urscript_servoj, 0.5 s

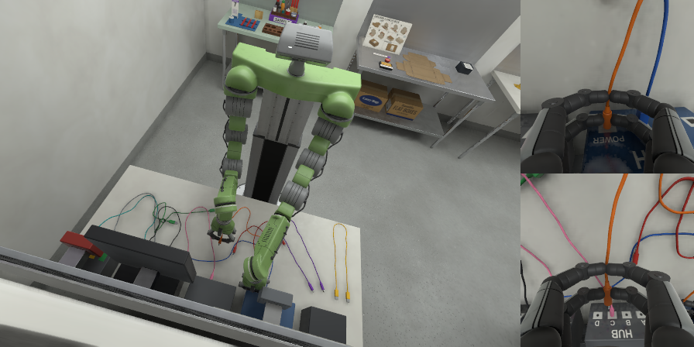R joints -11 4 40 80 107 161 28, 534 -119 89, 13 0 -99, 0 100 0, 0, tips 19 -7 131, 18 5 130, -18 10 129, -18 -10 129. L joints -14 53 14 21 140 107 70, 678 73 32, 3 10 -99, 0 100 10, 0, tips 19 9 129, 18 -5 128, -18 -11 129, -18 12 129. Torso joints 723. Base. Camera 894 -4 1124, -59 -3 -81, -23 96 14
servoj([-0.1860, 0.0776, 0.6972, 1.3998, 1.8602, 2.8160, 0.4863]) # right
rq_move(255) # right
set_thumb([0.019, -0.007, 0.131]) # right
set_index([0.018, 0.005, 0.130]) # right
set_middle([-0.018, 0.010, 0.129]) # right
set_ring([-0.018, -0.010, 0.129]) # right
servoj([-0.2478, 0.9258, 0.2501, 0.3724, 2.4436, 1.8726, 1.2269]) # left
rq_move(255) # left
set_thumb([0.019, 0.009, 0.129]) # left
set_index([0.018, -0.005, 0.128]) # left
set_middle([-0.018, -0.011, 0.129]) # left
set_ring([-0.018, 0.012, 0.129]) # left
set_torso([0.723])
set_base([0.000, 0.000, 0.0000])

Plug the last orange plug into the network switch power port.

servoj([-0.1866, 0.0741, 0.7010, 1.4010, 1.8581, 2.8181, 0.4849]) # right
set_thumb([0.018, 0.016, 0.110]) # right
set_index([0.018, -0.028, 0.097]) # right
set_middle([-0.018, -0.021, 0.101]) # right
set_ring([-0.018, 0.021, 0.101]) # right
servoj([-0.2479, 0.9305, 0.2468, 0.3696, 2.4429, 1.8719, 1.2257]) # left
rq_move(216) # left
set_thumb([0.019, 0.018, 0.131]) # left
set_index([0.018, -0.017, 0.131]) # left
set_middle([-0.018, -0.017, 0.131]) # left
set_ring([-0.018, 0.018, 0.131]) # left
